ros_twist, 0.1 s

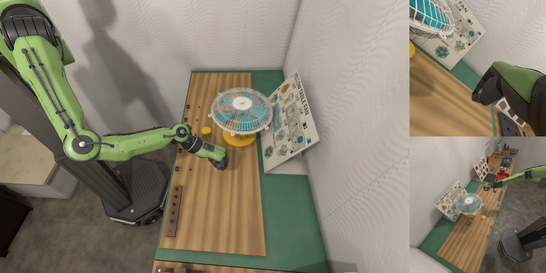R 419 -601 163, 6 -33 -94, 75 -61 26, 0, tips 15 37 125, 16 59 125, 7 45 63, -10 43 56. Base. Camera 190 -933 887, 28 54 -79, 84 -53 -7

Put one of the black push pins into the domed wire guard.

twist: {linear: {x: 0.115, y: 0.070, z: 0.110}, angular: {x: 0.21, y: -0.11, z: -0.53}}
gripper: {position: 0.000}
thumb: {thumb_x: 0.000, thumb_y: 0.000, thumb_z: 0.000}
index: {index_x: 0.000, index_y: 0.000, index_z: 0.000}
middle: {middle_x: 0.000, middle_y: 0.000, middle_z: 0.000}
ring: {ring_x: 0.000, ring_y: 0.000, ring_z: 0.000}
cmd_vel: {linear: {x: 0.000, y: 0.000}, angular: {z: 0.00}}
